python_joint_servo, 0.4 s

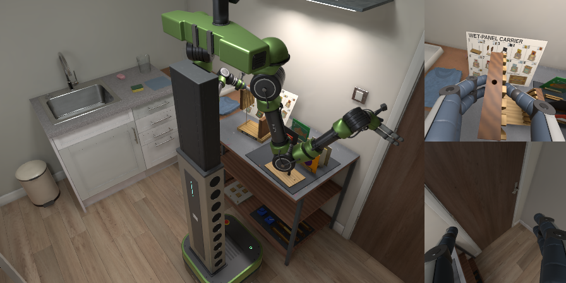R joints 56 11 132 57 -94 77, 472 -558 560, 71 -50 -50, -57 -82 0, 126, tips 0 -75 146, 12 74 147, -12 74 147. L joints 36 -3 111 57 -86 51, 548 385 329, 76 12 -64, 15 -99 -1, 22, tips 0 20 144, 12 -19 146, -12 -19 146. Torso joints 842. Base. Camera -692 -933 1331, 45 64 -63, 80 -60 -4
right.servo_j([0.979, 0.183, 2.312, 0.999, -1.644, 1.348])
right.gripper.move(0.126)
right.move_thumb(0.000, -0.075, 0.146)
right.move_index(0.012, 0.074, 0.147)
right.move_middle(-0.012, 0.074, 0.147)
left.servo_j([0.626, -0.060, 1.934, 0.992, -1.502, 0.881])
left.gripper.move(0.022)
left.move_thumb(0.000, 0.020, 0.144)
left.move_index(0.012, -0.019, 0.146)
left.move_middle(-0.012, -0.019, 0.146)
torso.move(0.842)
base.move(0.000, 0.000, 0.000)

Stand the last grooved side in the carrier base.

left.servo_j([0.625, -0.070, 1.859, 0.998, -1.454, 0.810])
left.gripper.move(0.008)
left.move_thumb(0.000, -0.008, 0.131)
left.move_index(0.012, 0.008, 0.134)
left.move_middle(-0.012, 0.008, 0.134)
